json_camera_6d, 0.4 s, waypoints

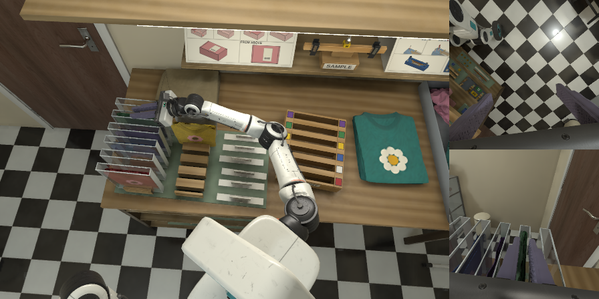R -345 -142 1127, -92 6 39, 11 -91 39, 18. L -446 614 743, -2 30 95, -62 75 -24, 128. Base. Camera 1253, -1 -39 -92
{"right": {"position": [-0.345, -0.142, 1.127], "rotation": [-0.378, -0.399, -0.835, 0.106, -0.915, 0.390], "gripper": 0.018}, "left": {"position": [-0.446, 0.614, 0.743], "rotation": [0.787, 0.593, -0.171, -0.617, 0.748, -0.245], "gripper": 0.128}, "base": [0.000, 0.000, 0.000]}

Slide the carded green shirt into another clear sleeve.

{"right": {"position": [-0.345, -0.142, 1.127], "rotation": [-0.378, -0.400, -0.835, 0.106, -0.914, 0.391], "gripper": 0.033}, "left": {"position": [-0.446, 0.614, 0.743], "rotation": [0.787, 0.593, -0.171, -0.617, 0.748, -0.245], "gripper": 0.128}, "base": [0.000, 0.000, 0.000]}
